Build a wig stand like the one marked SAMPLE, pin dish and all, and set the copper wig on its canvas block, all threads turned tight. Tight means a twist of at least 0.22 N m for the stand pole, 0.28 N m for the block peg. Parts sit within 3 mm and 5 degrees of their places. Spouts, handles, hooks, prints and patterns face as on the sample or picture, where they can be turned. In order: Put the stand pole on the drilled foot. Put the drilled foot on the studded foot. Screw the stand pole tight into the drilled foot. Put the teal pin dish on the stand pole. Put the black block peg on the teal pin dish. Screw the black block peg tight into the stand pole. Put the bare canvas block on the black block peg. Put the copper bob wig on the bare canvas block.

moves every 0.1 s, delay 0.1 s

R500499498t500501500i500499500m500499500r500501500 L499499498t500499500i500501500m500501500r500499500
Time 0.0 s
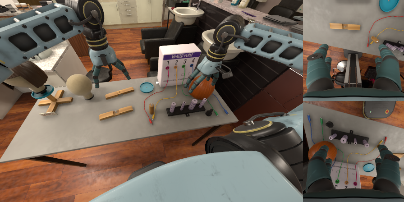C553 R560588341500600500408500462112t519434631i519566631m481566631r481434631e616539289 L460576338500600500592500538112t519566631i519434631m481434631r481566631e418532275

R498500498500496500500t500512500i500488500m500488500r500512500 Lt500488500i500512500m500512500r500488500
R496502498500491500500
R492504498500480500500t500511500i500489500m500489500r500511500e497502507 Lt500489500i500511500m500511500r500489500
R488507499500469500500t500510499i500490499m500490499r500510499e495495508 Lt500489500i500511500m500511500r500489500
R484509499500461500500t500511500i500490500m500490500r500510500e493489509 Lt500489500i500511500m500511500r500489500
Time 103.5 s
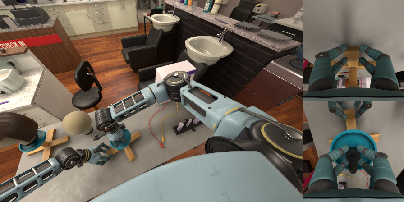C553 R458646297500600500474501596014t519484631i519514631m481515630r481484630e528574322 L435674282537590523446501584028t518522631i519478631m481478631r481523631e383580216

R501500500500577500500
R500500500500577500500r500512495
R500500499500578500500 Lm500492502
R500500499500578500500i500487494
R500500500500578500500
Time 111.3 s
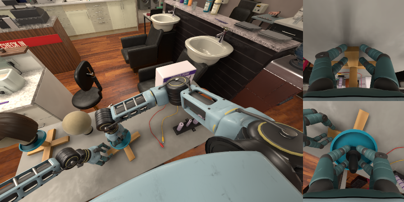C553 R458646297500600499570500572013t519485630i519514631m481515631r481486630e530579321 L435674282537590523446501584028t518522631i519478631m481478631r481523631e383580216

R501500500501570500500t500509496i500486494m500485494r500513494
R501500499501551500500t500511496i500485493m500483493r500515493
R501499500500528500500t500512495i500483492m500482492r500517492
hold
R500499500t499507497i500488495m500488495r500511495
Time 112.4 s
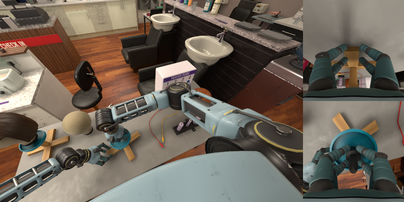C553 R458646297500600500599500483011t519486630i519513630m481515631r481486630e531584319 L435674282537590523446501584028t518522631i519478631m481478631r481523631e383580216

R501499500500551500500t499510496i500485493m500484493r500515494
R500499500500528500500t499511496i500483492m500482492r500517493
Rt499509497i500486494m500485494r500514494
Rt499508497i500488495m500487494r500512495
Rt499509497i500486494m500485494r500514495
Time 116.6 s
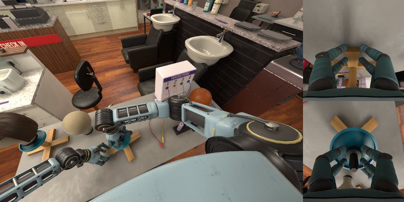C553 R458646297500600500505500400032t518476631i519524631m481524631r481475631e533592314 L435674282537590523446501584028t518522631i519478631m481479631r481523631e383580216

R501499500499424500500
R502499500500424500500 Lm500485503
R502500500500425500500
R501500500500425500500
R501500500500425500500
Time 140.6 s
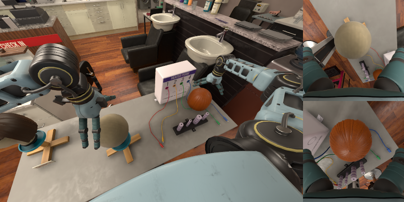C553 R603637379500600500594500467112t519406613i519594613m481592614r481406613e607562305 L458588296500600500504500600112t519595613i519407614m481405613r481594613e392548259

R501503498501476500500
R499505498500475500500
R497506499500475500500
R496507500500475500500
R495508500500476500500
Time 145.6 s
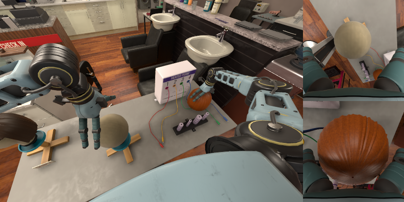C553 R600657380500600500591500542112t518405613i519593614m481595612r481405612e601570310 L458588296500600500504500600112t519595613i519407614m481405613r481594613e392548259

R500498498
hold
hold
hold
R499501498500497499500
R499503499500495499500
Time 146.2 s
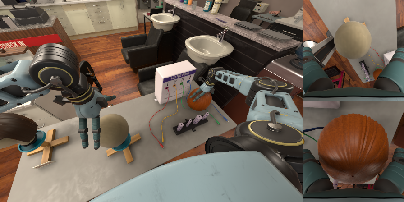C553 R600656380500600500591500543112t518405613i519592615m481592615r481405613e601570309 L458588296500600500504500600112t519595613i519407614m481405613r481594613e392548258

R499503499500495499500
R499502499
hold
hold
hold
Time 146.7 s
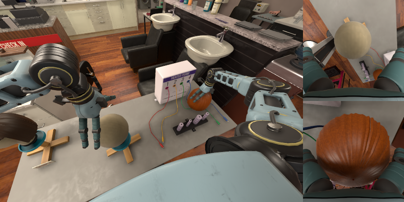C553 R600658380501600500588500547112t518405613i519592615m481592615r481405613e601571310 L458588296500600500504500600112t519595613i519407614m481405613r481594613e392548259

Rt500506504i500494504m500494504r500506504
hold
Ri500494504m500494504
Rt500506503i500494503m500494503r500504502
Rt500506503i500494503m500494503r500506503
Rt500506503i500495503m500495503r500506503
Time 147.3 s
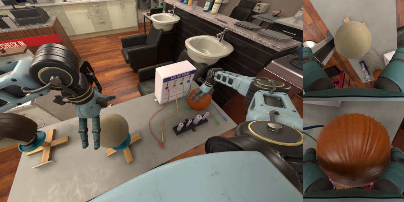C553 R600658380501600500588500547112t518415619i519584620m481584620r481413618e601571310 L458588296500600500504500600112t519595613i519407614m481405613r481594613e392548259

Rt500499500i500501500m500499500r500506503
Ri500501500r500506504
Rt500504502i500494503m500495503r500503502
Rt500510506i500487507m500489506r500510506
Rt500514507i500481509m500481509r500519509
Rt500511506i500483509m500482509r500518509
Ri500484508r500517508
R500499499
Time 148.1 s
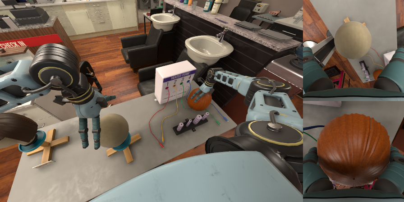C553 R600657380500600500588500547112t519418621i519582621m481581621r481419622e601571310 L458588296500600500504500600112t519595613i519407614m481405613r481594613e392548259

hold
R500498499
R500496499
R499493499
R499489499
R499485498
R500484498t499508504i500488506m500486506r500514506
R499489498
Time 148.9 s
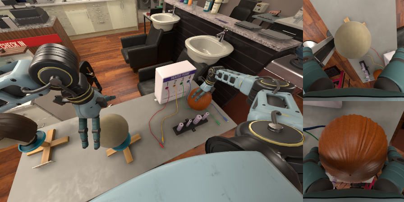C553 R600653380500600500588500547112t519421623i519578624m481577624r481422623e603569309 L458588296500600500504500600112t519595613i519407614m481405613r481594613e392548258

hold
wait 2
R500498498m500490505
hold
R500503498t500502501i500496502m500495503r500505503
R499512498t500499500i500500499m500500499r500499500
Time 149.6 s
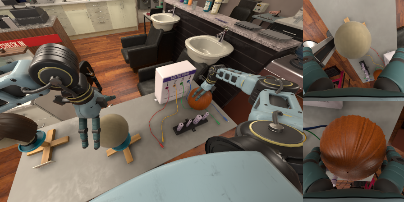C553 R600652380500600500588500547112t518422623i519577624m481577624r481423624e603568309 L458588296500600500504500600112t519595613i519407614m481405613r481594613e392548258

R499516498t500497499i500502499m500502499r500497499
Rt500495498i500504498m500504498r500496498
R499507499t500489493i500512493m500511494r500488493
Rt500486490i500516489m500516490r500485490
Ri500513490r500487490
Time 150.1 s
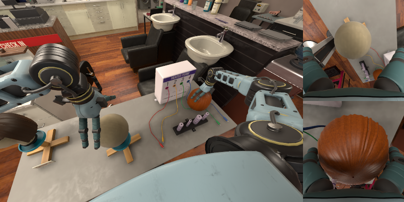C553 R600657380500600500588500547112t519410616i519589617m481588618r481411618e601570310 L458588296500600500504500600112t519595613i519407614m481405613r481594613e392548258

Rt500495496i500506495m500507495r500494495
hold
R499499499500504500500t500501501
R499499499500509500500
R499500499501517501500
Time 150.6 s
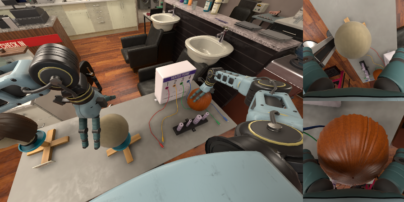C553 R600657380500600500590500544112t519405613i519595613m481595613r481405613e601571310 L458588296500600500504500600112t519595613i519407614m481405613r481594613e392548259

R499500498501522501500
R499500498501522500500
R499499498500518500500
R499499499500511500500
hold
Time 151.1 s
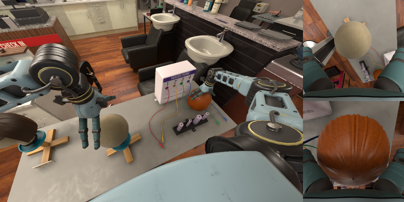C553 R600657380500600500598500518112t519405613i519595612m481595613r481405613e601571310 L458588296500600500504500600112t519595613i519407614m481405613r481594613e392548259

hold
hold
R500499498
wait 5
Rt500506504i500494504m500494504r500506504
hold
Ri500494504
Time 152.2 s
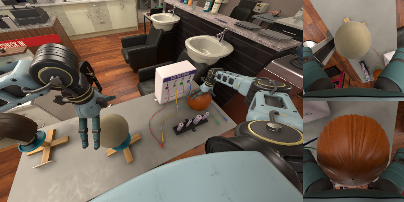C553 R600657380500600500599500517112t519408615i519592615m481593615r481408615e601571310 L458588296500600500504500600112t519595613i519407614m481405613r481594613e392548259

Rt500506504i500494504m500495503r500506504
Rt500506503i500494503m500494503r500506503
Rt500506503i500494503m500494503r500506503
Rt500500499i500495503m500494503r500501500
R500500499t500503502i500495503m500496503r500505503
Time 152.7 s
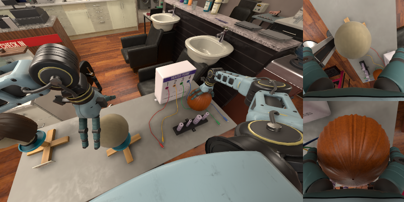C553 R600657380500600500599500517112t519417620i519584620m481583620r481416620e601571310 L458588296500600500504500600112t519595613i519407614m481405613r481594613e392548259

Rt500505503i500492505m500493504r500507504
hold
R499499499
R499497499m500494504
R500495498500503500500
R502494497500509500500
R504494495500518500500
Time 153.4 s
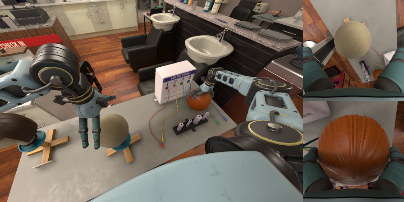C553 R600656380500600500599500514112t519418621i519583621m481582621r481418621e602570309 L458588296500600500504500600112t519595613i519407614m481405613r481594613e392548258

R506496492500529500500
R506498492500537500500
R504499494500541500500e502495499
R502499496500542500500t500507504i500491504m500495502r500506503
R500499498500542500500r500505503
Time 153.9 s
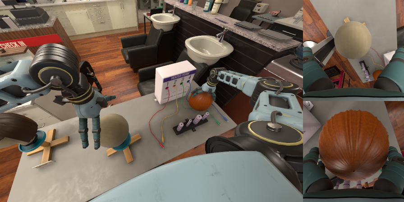C553 R603656378500600500594500465112t518419622i519581622m481579623r481422623e604568308 L458588296500600500504500600112t519595613i519407614m481405613r481594613e392548259

R499500498500542500500t500507504i500491505
R499500498500542500500i500491505
R499500498500542500500r500503502
R499500498500543500500i500490505
R499500498500543500500
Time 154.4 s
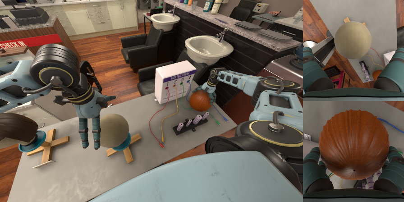C553 R602655378500600501557501418112t518421623i519580622m481578623r481422624e604568308 L458588296500600500504500600112t519595613i519407614m481405613r481594613e392548259

R499500498500543500500
R499500498500542500500
R499501498500542501500
R499501498500542501500
R499500498500542501500
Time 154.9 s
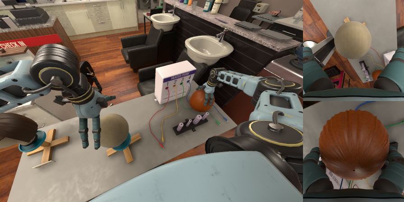C553 R602655378500600501500501400112t518420623i519580622m481578623r481422624e604568308 L458588296500600500504500600112t519595613i519407614m481405613r481594613e392548259

R499500498500543500500t501507504i500489506m500497502r500502501
R499500498500543500500
R499501498500543500500
R499501498500542500500
R499501498500542500500
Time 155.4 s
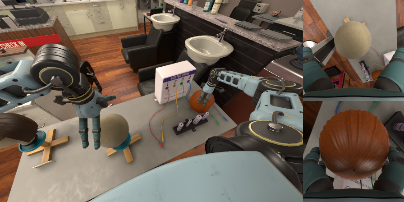C553 R602655377500600501442501418112t519421623i519580622m481578623r481422624e605568307 L458588296500600500504500600112t519595613i519407614m481405613r481594613e392548259

R498501498500542501500
R498501499500539501500
R499501499500533501500
R499501498500523500500
R500501498500513500500
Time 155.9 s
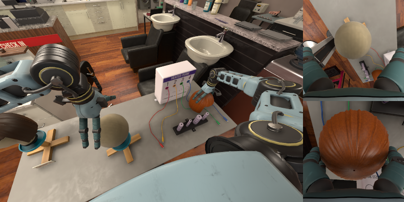C553 R602655377500600501410500457112t519420623i519580622m481578624r481422624e605568307 L458588296500600500504500600112t519595613i519407614m481405613r481594613e392548259

hold
Ri500488506m500498501
hold
hold
Rt500504502i500494503m500499500r500501500
Rt499500500i500501500m500499500r500501500
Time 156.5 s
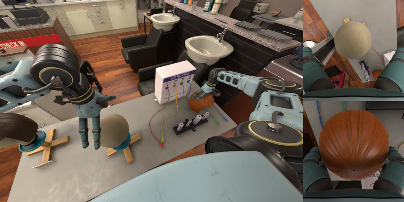C553 R602655377500600501408500462112t519420622i519581622m481578623r481422623e605568307 L458588296500600500504500600112t519595613i519407614m481405613r481594613e392548259

Rt500498498i500502498m500502498r500498498
R499499498t500495497i500504497m500505497r500495497
R499494498t500489493i500511493m500512493r500487492
R499487498t500486490i500513490m500515490r500485490
R500473499t500490493i500510493m500512492r500488492
R499461499t500495496
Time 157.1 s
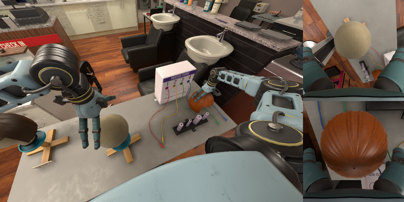C553 R601652377500600500408500461112t518407614i519591615m481590616r481410616e606567306 L458588296500600500504500600112t519595613i519407614m481405613r481594613e392548258

R500453499
R499452498
R500461498
R500472499499500500500
R500485499
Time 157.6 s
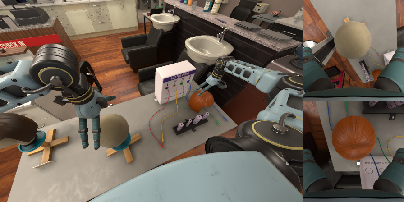C553 R602635377500600501408500461112t518405613i519595612m481594613r481406613e610561303 L458588296500600500504500600112t519595613i519407614m481405613r481594613e392548259

hold
hold
hold
hold
B500498500
B500493499
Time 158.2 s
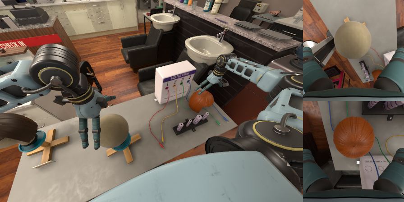C553 R602634377500600500408500461112t518405613i519595612m481594613r481406613e610561303 L458588296500600500504500600112t519595613i519407614m481405613r481594613e392548259

B501484497
B502475495
B502467494
B502460493
B502453491
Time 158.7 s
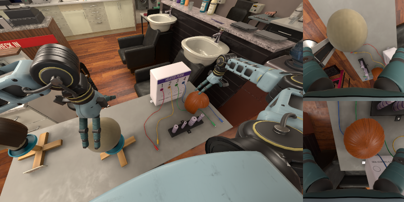C553 R602634377500600500408500461112t518405613i519595612m481594613r481406613e610561303 L458588296501600500504500600112t519595613i519407614m481405613r481594613e393548259

L501499498 B503448490
B503444489
B503441489
B503439489
B503438489
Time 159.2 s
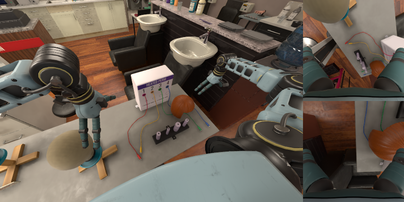C553 R602634377500600500408500461112t518405613i519595612m481594613r481406613e610561303 L458588296500600500504500600112t519595613i519407614m481405613r481594613e392548259

B503439489
B503441489
B503445489
L498500498500500500500 B503449490
R498498498500500500500 B503455492
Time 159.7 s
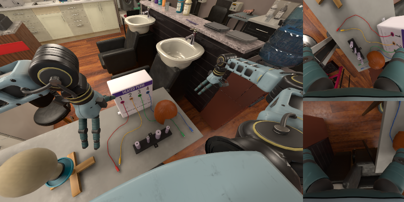C553 R601634377500600500408500461112t518405613i519595612m481594613r481406613e609561302 L457588295500600500504500600112t519595613i519407614m481405613r481594613e391548258

B502461493
B501469494
B501477495
B501485497
hold
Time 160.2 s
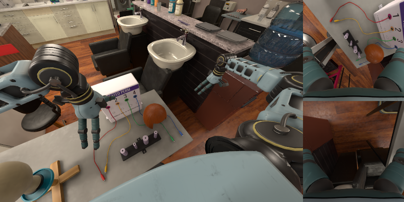C553 R601634377500600500408500461112t518405613i519595612m481594613r481406613e608561302 L457588295500600500504500600112t519595613i519407614m481405613r481594613e391548258

hold
hold
hold
hold
hold
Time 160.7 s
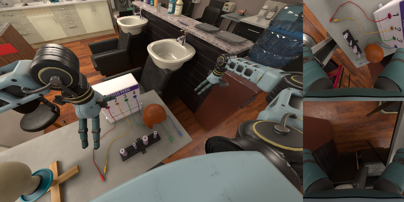C553 R602634377500600500408500461112t518405613i519595612m481594613r481406613e610561303 L458588296500600500504500600112t519595613i519407614m481405613r481594613e393548259

hold
hold
hold
Lm500501500
Lt500496503i500503502m500504503r500496503
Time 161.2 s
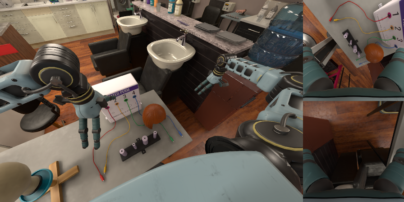C553 R602634377500600500408500461112t518405613i519595612m481594613r481406613e610561303 L458588296500600500504500600112t519595613i519407614m481405613r481594613e392548259

Lt500487510i500511509m500513510r500487510
Lt500478515i500521514m500522515r500478515
Lt500476514i500524515m500525515r500476515
Lt500483510m500519511r500481511
hold
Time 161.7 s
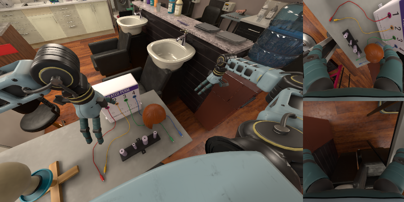C553 R602634377500600500408500461112t518405613i519595612m481594613r481406613e609561303 L458588296500600500504500600112t519569629i519429629m481429629r481571629e392548259

Lr500495502
hold
Lt500499500
Rt500504504i500496504m500497503r500503503
Rt500513511i500487511m500488510r500512510
Rt500522515i500478515m500478515r500522515
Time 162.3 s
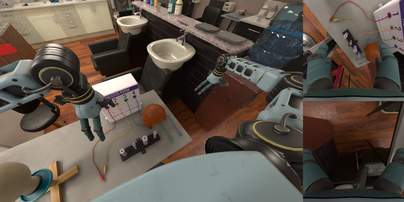C553 R602634377500600500408500461112t518409616i519592616m481591616r481409616e609561303 L458588296500600500504500600112t519566631i519433631m481434631r481566631e392548259

Rt500524514i500475515m500475515r500525515
Rt500518509 Li500501500
Rt500509504
hold
Rm500498501r500502501
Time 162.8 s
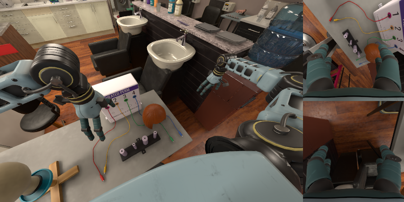C553 R602634377500600500408500461112t518434631i519567630m481567630r481433630e609561303 L458588296500600500504500600112t519566631i519434631m481434631r481566631e392548259

R499499498t500507501i500492501m500492501r500508501 L500500499t500494500i500506500m500506500r500494500
R495500497500497500500t500513501i500486501m500487501r500514501 L501503500501496499500t500488500i500512500m500512500r500487500
R489502496500492501500t500512500m500488500 L503509503502491497500i500512500
R478506494499483502500t500510500i500489500m500489500r500511500 L507523508503487496500t500490499i500512500m500510499r500488500
R468509492498475503500t500510499i500489499m500490499r500510499 L512538514503485495500t500490500i500511500m500510500r500489500
R457513489498467504500t500511500i500489500m500489500r500510500 L516551519503485495500t500489500i500512500m500511500r500488500
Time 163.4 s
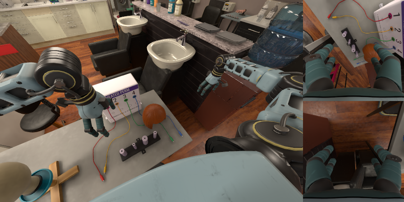C553 R597635376499600499413498451089t518448631i519553631m481553631r481448632e609561303 L459592298503600502494498600088t519552631i519448631m481447631r481552631e392551259

R449515488499461506500t500511500i500489500m500489500r500511500 L519559522503485495500t500488500i500511500m500511500r500488500
R444516486499457507500t500512500i500488500m500488500r500512500 L520563523503486495500t500489500i500511500m500511500r500488500
R443516485499456507500t500510500i500489500m500488500r500511500 L520565523503487495500t500490500i500511500m500511500r500489500
R443516485500456507500t500503500i500496500m500496500r500504500 L520565523503486494500t500495500i500505500m500510500r500495500
R442516486501456508500t500511499i500483498m500483498r500516498 L520565523503484494500t500496500i500505500m500504500r500495500
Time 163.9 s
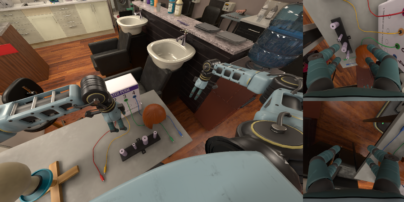C553 R576642371493600494454492412056t518465631i519537631m481537631r481463631e606565306 L468617308509599506474497596057t519536631i519463631m481462631r481536631e398564265

R442517486501456509500t500503499i500496499m500496499r500504499 L520565523503482493500t500499500i500501500r500499500
R443517485502457509500t500512498i500482497m500482497r500518497 L520565522503482493500t500494499i500509499m500507499r500491499
R443517485502457509500t500497500i500504500m500504500r500497500 L519564522503482492500t500499500i500501500m500501500r500499500
R444516485503457510500i500505501r500496501 L518560520502483493500i500501500m500502500
R447516486503459510500t500494501 L515552516502487494500m500499500
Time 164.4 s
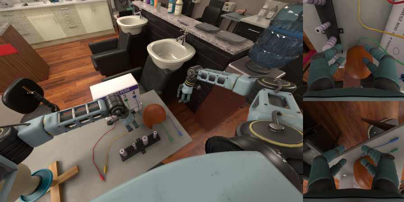C553 R552649365486598489517492402039t518471630i519526630m481526630r481474630e599571311 L476644318516598511450498587047t519532631i519469631m481468631r481531631e407579267

R452517487504463509500 L512543512502491496500t500501500e520520504
R462518489503473507500e480512511 L510536509
R472520491503482505500 L509531507
R482522492 L507526505
R488524493 L506521503
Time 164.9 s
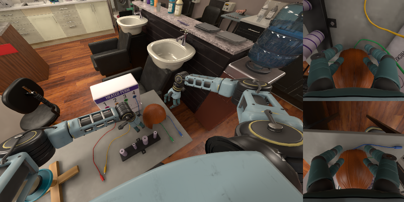C553 R535657361481597486557500418050t518467631i519533631m481533631r481468631e592576315 L482662323519597514442500581050t519533631i519467631m481467631r481533631e415586269

R492523493 L503513501
R494519494500500500500
R496511496 L500502499
hold
R499501498
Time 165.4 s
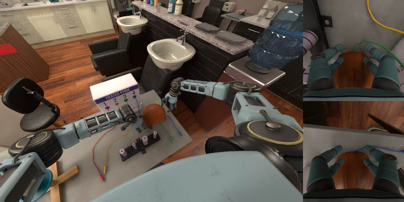C553 R532666359480597486559500419050t518467631i519533631m481533631r481467631e589579315 L483666324519597514442500581050t519533631i519467631m481467631r481533631e417587269

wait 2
R499499499
R497499499500499500500 L501499499500498500500
R494500500500496500500 L506498498500496500500
R492500499500495500500 L509498499500495499500
R491500497 L510498501
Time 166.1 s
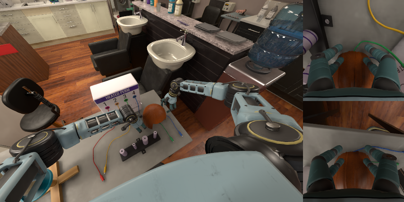C553 R531666359480597485560500420050t518467631i519533631m481533631r481467631e588580316 L484666324519597515440500580050t519533631i519467631m481467631r481533631e418588269

R491500495 L508499503
R492499493 L507499504500499500500
R493499494 L506499503
R495499494 L505499503
Rm500500501 L504499502500500500500
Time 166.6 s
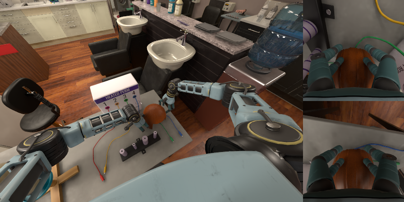C553 R528666358481597485562500422050t518467631i519533631m481534631r481467631e587580316 L487666325519597515437500578050t519533631i519467631m481467631r481534631e421588270

R496499496 Lr500499500
Rm500498501
hold
Rm500497500r500499500 Lr500498500
Lr500497500
R496499497m500497500 L503498500
R497493497m500497500 L503493500m500499500
R497485496 L503485499r500496500
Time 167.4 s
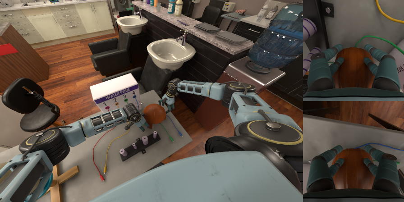C553 R528666358481597485562500422050t518467631i519533631m481534631r481467631e587580316 L487666326519597515437500578050t519533631i519467631m481467631r481535631e421588271

R497471495m500496500 L503471498
R497459494r500500499 L504458497
R496449493 L502448496r500496499
R494444491 L501444494
R490443489 L497442492
